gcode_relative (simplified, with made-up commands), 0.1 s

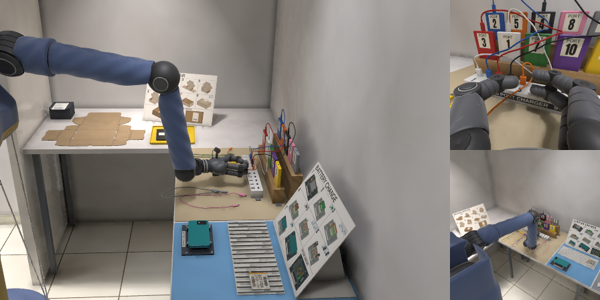R 370 -1103 76, 43 -90 -7, -90 -43 -2, 20, tips 0 -22 159, 15 21 160, -15 20 160. Base. Camera -1538 -1182 1012, 91 8 -42, 10 -99 3

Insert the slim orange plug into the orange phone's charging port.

G91 G1 X-3.2 Y9.0 Z8.9 A3.7 B1.1 C0.0 S20.6
